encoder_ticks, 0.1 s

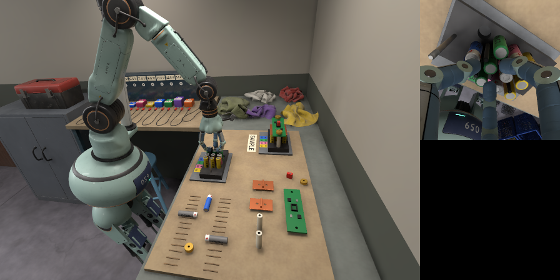R joints -10 15 124 1 33 99, 376 74 952, 1 3 -100, -1 -100 -3, 26, tips 0 -21 146, 18 11 147, -19 10 146. Torso joints 288. Base. Camera 570 -714 1455, -22 84 -50, 97 20 -9
1937,2217,3461,2061,2422,3177,26,0,-21,146,18,11,147,-19,10,146,288,0,0,2048

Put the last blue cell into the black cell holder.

1949,2188,3454,2063,2458,3164,29,0,-23,146,20,12,146,-19,11,146,288,0,0,2048
